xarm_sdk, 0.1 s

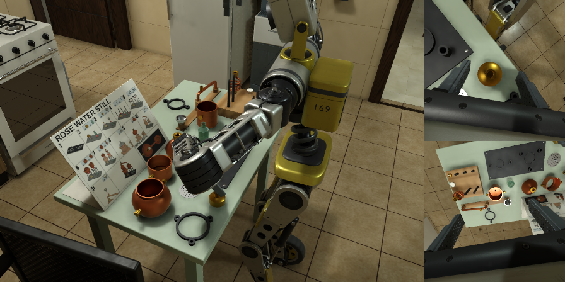R 304 -155 536, 0 0 -100, 0 100 0, 110. L 198 236 89, -41 -29 -87, -59 81 1, 78. Base. Camera -114 1033 945, 30 -72 -62, -92 -39 0
right.set_servo_cartesian([304.0, -155.3, 536.4, -180.0, 0.0, -180.0])
right.set_gripper_position(850)
left.set_servo_cartesian([198.3, 235.8, 89.1, 179.6, -30.0, -143.9])
left.set_gripper_position(603)
base.move(0.0, 0.0, 0.0)

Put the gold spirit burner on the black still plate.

right.set_servo_cartesian([303.7, -155.2, 536.3, -180.0, 0.0, -179.9])
left.set_servo_cartesian([198.4, 236.0, 88.1, 179.8, -30.0, -143.9])
base.move(-0.1, 0.0, 0.0)
